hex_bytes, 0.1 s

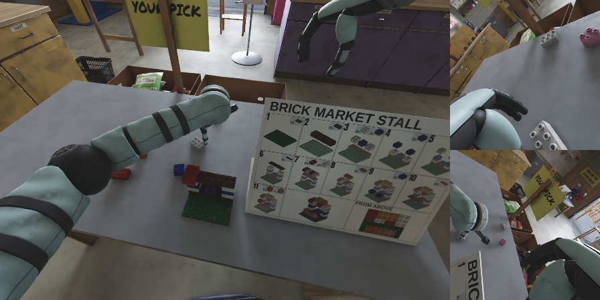R 168 148 330, 0 100 0, -49 0 87, 52, tips 13 7 104, 18 71 105, 3 71 105. L -87 439 429, -1 100 -1, 75 0 -66, 68, tips 12 1 105, 17 -79 106, 3 -79 105. Base. Camera 1270, 1 77 64, 100 -2 0

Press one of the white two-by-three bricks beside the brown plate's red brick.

8008008008008008005B480080080080080080080080080080080080080080080028F800800800800800800800800800800800800
